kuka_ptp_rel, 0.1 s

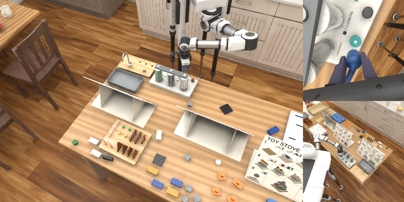R joints -23 104 84 139 76 83 -20, 449 -234 973, -1 0 -100, -100 9 1, 30. Torso joints 661. Base. Camera 1521 -589 2249, -56 6 -82, 21 97 -8

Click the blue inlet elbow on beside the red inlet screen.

PTP_REL {A1 -3.27, A2 -0.84, A3 1.35, A4 0.41, A5 1.62, A6 -0.28, A7 2.96}
GRIP(0.5)
